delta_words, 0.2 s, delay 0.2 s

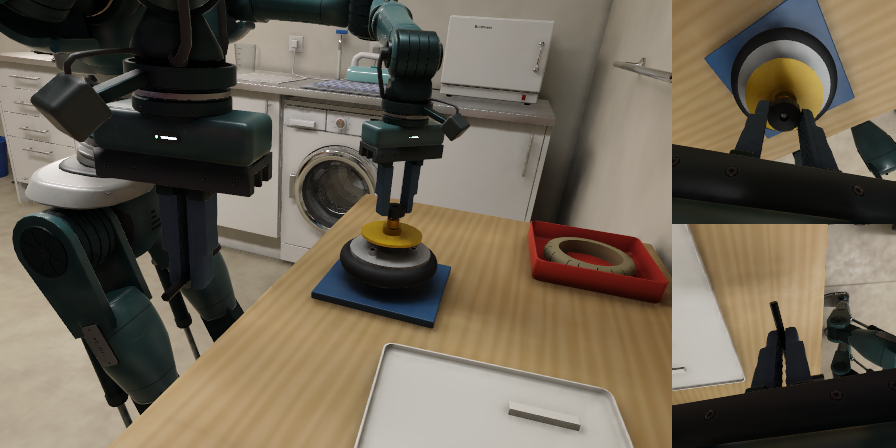R -100 178 323, -1 100 0, -98 -1 20, 6. L 102 236 652, 0 100 0, -90 0 -44, 31. Base. Camera 371, 2 38 92, 100 -6 0

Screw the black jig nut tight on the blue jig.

R right 0 tipaway 0 close 6 L right 1 ccw 2 open 15 B500500500
